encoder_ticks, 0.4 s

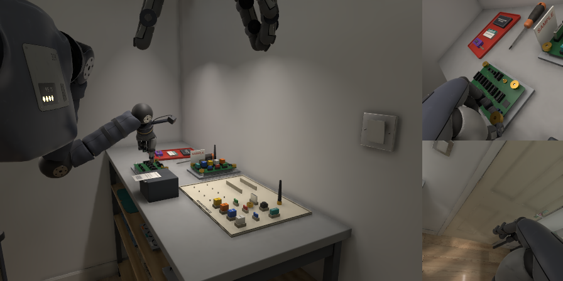R joints 118 73 -77 131 91 -95 58, 400 -270 453, 0 0 -100, 100 0 0, 96, tips 15 -12 123, 21 106 124, 4 106 125, -13 107 122, -28 104 102. L joints -22 12 43 131 -7 -101 57, 225 538 97, 1 -1 -100, 6 -100 1, 6, tips 15 -33 124, 15 -64 126, 7 -45 62, -11 -43 56, -22 -42 51. Torso joints 819. Base. Camera 390 -574 414, 6 97 -21, 100 -6 0
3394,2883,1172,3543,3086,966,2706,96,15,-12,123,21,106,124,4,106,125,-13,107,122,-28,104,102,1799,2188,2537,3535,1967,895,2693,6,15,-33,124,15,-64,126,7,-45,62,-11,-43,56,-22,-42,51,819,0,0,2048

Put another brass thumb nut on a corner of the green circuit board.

3395,2882,1172,3541,3087,965,2705,96,15,-12,123,21,106,124,4,106,125,-13,107,122,-28,104,102,1721,2193,2557,3470,1989,965,2797,0,16,-49,119,17,-47,121,7,-44,63,-11,-43,55,-22,-42,51,818,0,0,2048
